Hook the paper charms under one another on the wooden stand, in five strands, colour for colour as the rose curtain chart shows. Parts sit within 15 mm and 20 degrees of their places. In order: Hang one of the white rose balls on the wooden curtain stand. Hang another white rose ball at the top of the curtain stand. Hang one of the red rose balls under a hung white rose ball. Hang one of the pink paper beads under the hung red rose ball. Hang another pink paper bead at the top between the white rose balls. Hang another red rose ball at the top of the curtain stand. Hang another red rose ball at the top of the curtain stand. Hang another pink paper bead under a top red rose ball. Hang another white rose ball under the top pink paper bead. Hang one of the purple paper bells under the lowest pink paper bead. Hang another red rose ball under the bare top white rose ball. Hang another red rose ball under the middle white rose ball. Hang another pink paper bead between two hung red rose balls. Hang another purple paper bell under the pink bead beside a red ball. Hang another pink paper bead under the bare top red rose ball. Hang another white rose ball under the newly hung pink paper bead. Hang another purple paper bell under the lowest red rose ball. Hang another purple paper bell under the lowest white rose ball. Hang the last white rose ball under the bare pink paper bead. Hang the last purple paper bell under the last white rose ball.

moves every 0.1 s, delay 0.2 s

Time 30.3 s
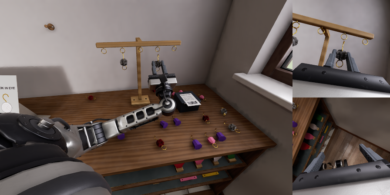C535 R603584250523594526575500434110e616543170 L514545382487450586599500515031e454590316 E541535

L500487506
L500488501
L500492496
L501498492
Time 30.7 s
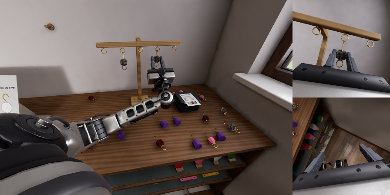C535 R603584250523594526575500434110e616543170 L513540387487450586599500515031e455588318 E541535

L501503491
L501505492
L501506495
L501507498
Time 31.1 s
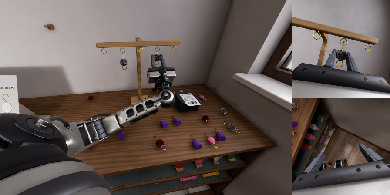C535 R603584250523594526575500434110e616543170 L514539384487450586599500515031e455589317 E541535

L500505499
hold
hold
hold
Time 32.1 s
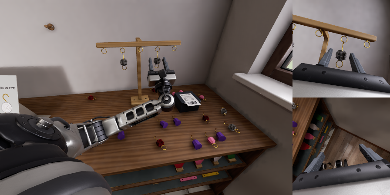C535 R603584250523594526575500434110e616543170 L514542383487450586599500515056e455590316 E541535

L503510482
L498519476498500499500e493508490
L487525478495498498500
L471527492491497497500
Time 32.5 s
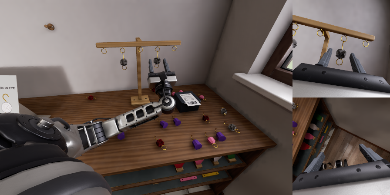C535 R603584250523594526575500434110e616543170 L514545378487451586599500515056e453592313 E541535

L454526511487495495500
L445524523485494494500
L443524526484495493500
L443524525484495493500
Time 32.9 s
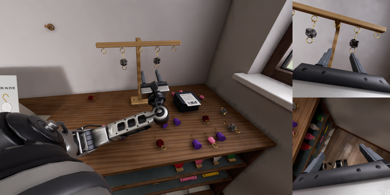C535 R603584250523594526575500434110e616543170 L502555376481463591598498519056e445593309 E541535

L443524525484495493500
L443524525484495492500
L443524524483494491500
L443526523482492490500
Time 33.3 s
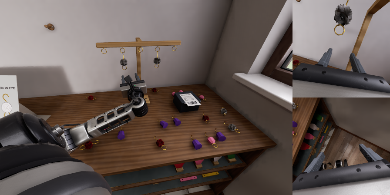C535 R603584250523594526575500434110e616543170 L474567389471491595596493529056e425587305 E541535

L442527522481490489500
L442529520480487487500
L442530517478483484500
L446530513477480481500
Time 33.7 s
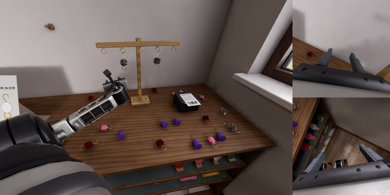C535 R603584250523594526575500434110e616543170 L448578399460523589589488544056e418583303 E541535

L452529509479478478500
L458528505481476476500
L463526503483476475500
L467524503486477475500
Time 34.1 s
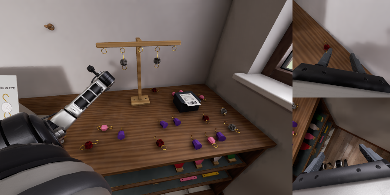C535 R603584250523594526575500434110e616543170 L425592404450562560566482573056e424580311 E541535

L471521503490478476500
L478516502494482480500
L485511501497488486500
L491506501499493492500
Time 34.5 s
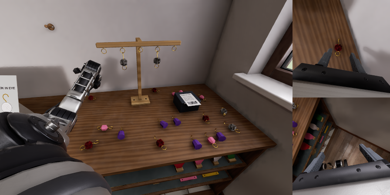C535 R603584250523594526575500434110e616543170 L411602405463588530529480594056e429573320 E541535

hold
hold
hold
hold
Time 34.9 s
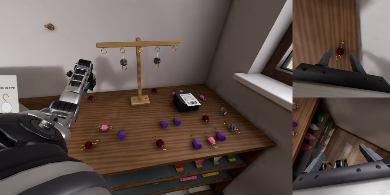C535 R603584250523594526575500434110e616543170 L408604406471592526519479596056e430571322 E541535

hold
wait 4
L501511503500504500500
L502522506500508500500
L500526506500507500500
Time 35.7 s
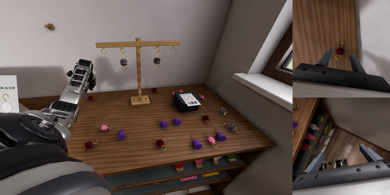C535 R603584250523594526575500434110e616543170 L408606406471592527521479595056e430572322 E541535

L499523504
L499514502
hold
hold
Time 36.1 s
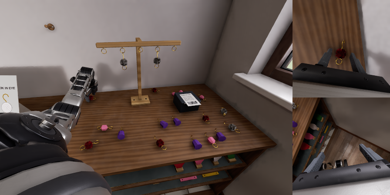C535 R603584250523594526575500434110e616543170 L408615408473592528527479594056e431573321 E541535

hold
hold
L500500500500500500472
hold
hold
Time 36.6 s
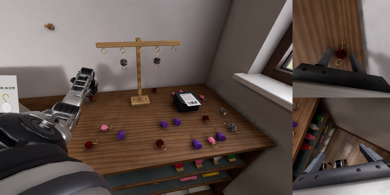C535 R603584250523594526575500434110e616543170 L408615408473592528527479594039e431573321 E541535

hold
L500493500
L500479500
L506469497501503505500
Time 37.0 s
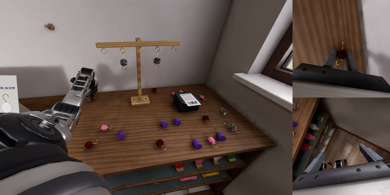C535 R603584250523594526575500434110e616543170 L408615408473592528527479594033e431573321 E541535

L516467490502509512500
L525471483504513518500e491521480
L532475479507515522500e490523475
L536478478510517524500e487519473
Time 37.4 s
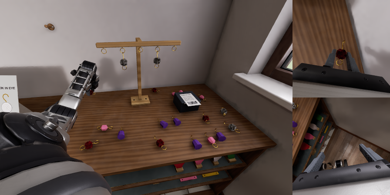C535 R603584250523594526575500434110e616543170 L414600404462585536541481589033e427577317 E541535

L540477477513519525500e483514472
L545475475516521525500e481510472
L548474475519523524500e480504474
L548473475521523522500e480499476
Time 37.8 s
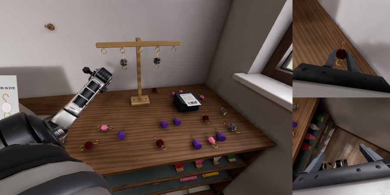C535 R603584250523594525575500434110e616543170 L429591395449562559567486573032e422583307 E541535

L549472475524523519500e481496479
L551472474526524517500
L551472473527524515500
L551472473528524512500
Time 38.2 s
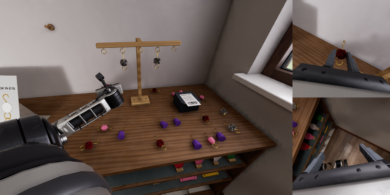C535 R603584250523594526575500434110e616543170 L451579384461521590591492541032e414583297 E541535

L547476475526522508500
L540480477522520506500
L529485483517515504500
L519490489511509502500
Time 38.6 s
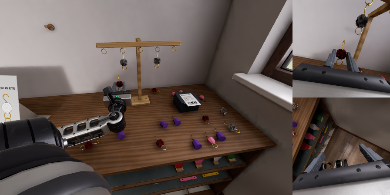C535 R603584250523594526575500434110e616543170 L473567371497476597600498503032e408580292 E541535

L510495495505505501500
L503499499502502500500
hold
hold
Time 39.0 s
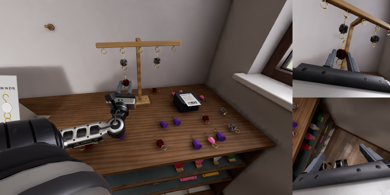C535 R603584250523594526575500434110e616543170 L479564368506466594600500494032e408579292 E541535

L500500500
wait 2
L498500508
L497500516
L497500521
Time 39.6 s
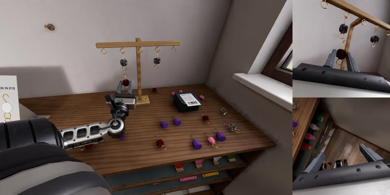C535 R603584250523594526575500434110e616543170 L478564369506466594600500494032e408579293 E541535

L497498521
L497494517
L498490512e499492509
L500487506
